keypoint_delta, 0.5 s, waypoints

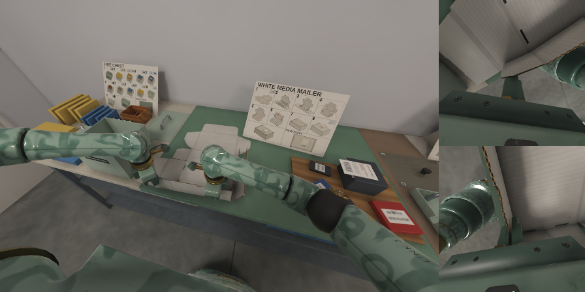R -13 529 261, 0 100 1, 18 -1 98, 3. L -252 512 300, 0 100 0, 52 0 -85, 0. Base. Head 14 46. Camera 1422, 0 72 70, 100 0 0

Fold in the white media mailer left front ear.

R501500500499501504497501495 L543500547505499505495499496 B500500500 E499500
